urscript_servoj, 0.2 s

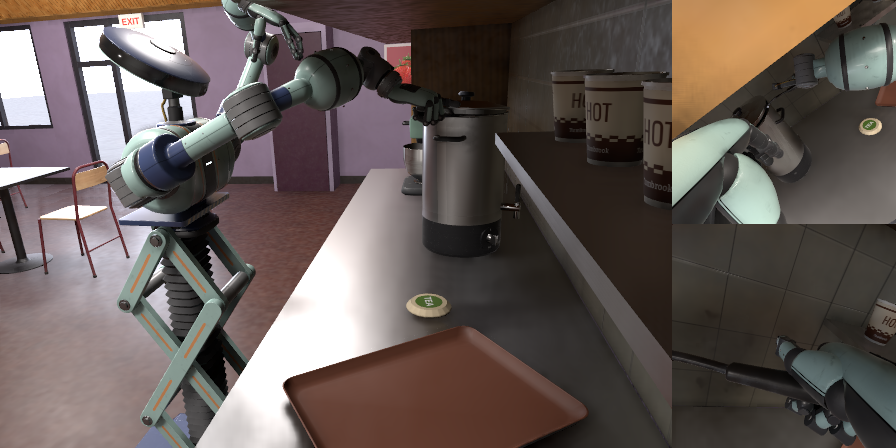R joints 116 12 -93 68 65 -80 89, 709 -31 1273, 31 17 -93, 87 -45 21, 0, tips 57 99 78, 21 39 71, 4 36 59, -12 37 48. L joints 160 32 -85 97 -59 107 -109, 300 93 1462, 0 1 -100, -100 0 0, 96, tips 15 12 123, 21 -106 124, 4 -106 125, -13 -107 122. Torso joints 419. Camera 718 -1185 1431, -20 93 -31, 98 20 -5
servoj([2.0324, 0.2113, -1.6254, 1.1936, 1.1389, -1.4032, 1.5512]) # right
rq_move(255) # right
set_thumb([0.057, 0.099, 0.078]) # right
set_index([0.021, 0.039, 0.071]) # right
set_middle([0.004, 0.036, 0.059]) # right
set_ring([-0.012, 0.037, 0.048]) # right
servoj([2.7899, 0.5531, -1.4884, 1.6893, -1.0340, 1.8706, -1.9030]) # left
rq_move(0) # left
set_thumb([0.015, 0.012, 0.123]) # left
set_index([0.021, -0.106, 0.124]) # left
set_middle([0.004, -0.106, 0.125]) # left
set_ring([-0.013, -0.107, 0.122]) # left
set_torso([0.419])

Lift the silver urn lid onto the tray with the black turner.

servoj([2.0268, 0.2163, -1.6180, 1.1996, 1.1372, -1.4009, 1.5600]) # right
set_thumb([0.054, 0.100, 0.078]) # right
set_index([0.022, 0.041, 0.065]) # right
set_middle([0.005, 0.038, 0.055]) # right
set_ring([-0.012, 0.039, 0.047]) # right
servoj([2.7876, 0.5593, -1.4891, 1.6917, -1.0357, 1.8701, -1.9062]) # left
